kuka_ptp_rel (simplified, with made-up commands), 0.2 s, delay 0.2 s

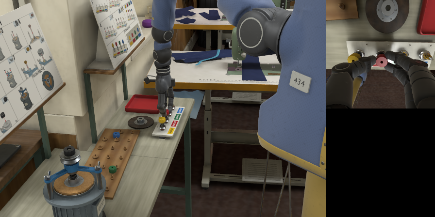R joints 9 125 -102 118 0 6 -132, -4 -819 81, -1 0 -100, -82 -58 1, 17, tips 0 -21 176, 15 19 178, -15 19 178. Torso joints 746. Base. Camera 1062 538 936, -55 -71 -44, -78 63 -4

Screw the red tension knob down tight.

PTP_REL {A1 3.68, A2 0.46, A3 -1.17, A4 -0.25, A5 -2.36, A6 0.45, A7 20.34}
GRIP(2.7)
